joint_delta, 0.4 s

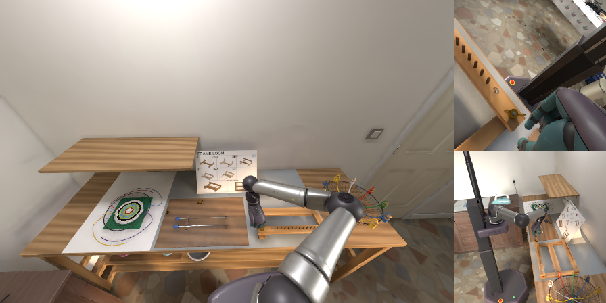R joints 59 85 75 106 105 -97 36, 404 -95 113, 18 -1 -98, -97 -16 -17, 5, tips 15 32 124, 16 61 125, 7 43 74, -10 40 66, -21 39 59. Torso joints 845. Base. Camera 27 136 885, 78 -15 -60, -19 -98 0

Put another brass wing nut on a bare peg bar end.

R327465449485396492304501t500500500i500501501m500500500r500500501l500500501 T503 B500500500
